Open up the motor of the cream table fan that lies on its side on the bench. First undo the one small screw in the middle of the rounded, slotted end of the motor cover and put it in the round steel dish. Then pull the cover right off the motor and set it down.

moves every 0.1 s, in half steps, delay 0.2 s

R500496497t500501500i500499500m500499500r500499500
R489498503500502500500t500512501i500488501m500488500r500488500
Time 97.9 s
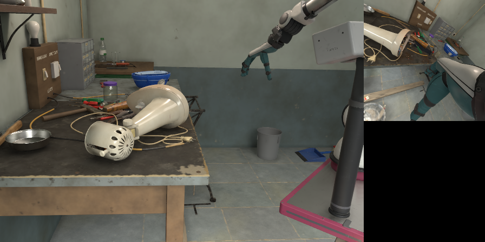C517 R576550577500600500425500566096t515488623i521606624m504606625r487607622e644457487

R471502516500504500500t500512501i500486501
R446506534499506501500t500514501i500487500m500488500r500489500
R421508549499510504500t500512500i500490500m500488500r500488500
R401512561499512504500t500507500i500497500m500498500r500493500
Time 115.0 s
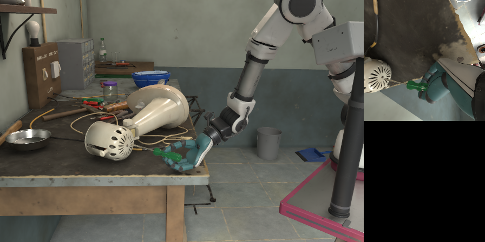C517 R491596478407494463494600498014t515531624i521562625m505557625r488554621e573484474

hold
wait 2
R500498497
R497502497
R496502496
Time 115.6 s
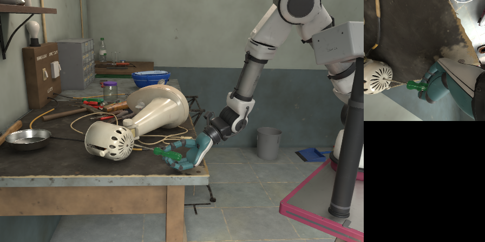C517 R491596479407494463494600498014t515531624i521562625m504557625r488554621e573484474

R496500499
hold
R499496501
R499496501
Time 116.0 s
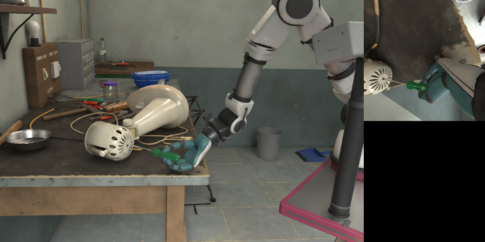C517 R490597479407494463494600498014t515531624i521562625m504557625r488554621e572485474

R499498501
R497498500
R497496500
hold
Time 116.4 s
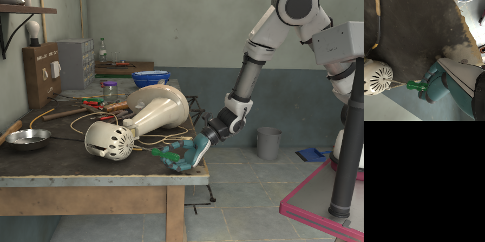C517 R489597479407494463494600498014t515531624i521562625m504557625r488554621e572485475

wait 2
R500498500
R497500497
R496502496
R497500497
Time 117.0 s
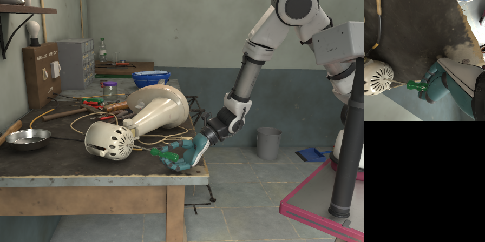C517 R488597480407494463494600498014t515531624i521562625m504557625r488554621e572485475

R497498500
R499496501
R499496501
R497496503
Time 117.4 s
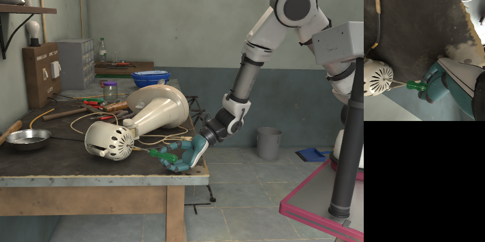C517 R488598479407494463494600498013t515531624i521562625m504557625r488554621e571486475

hold
hold
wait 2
R504496496
R507496493
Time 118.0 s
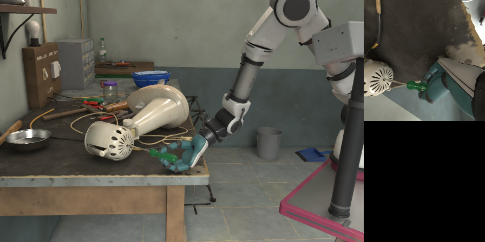C517 R487598480407494463494600498013t514531624i521562625m504557625r488554621e571486475

R504494490
R501494490
R498496493
hold
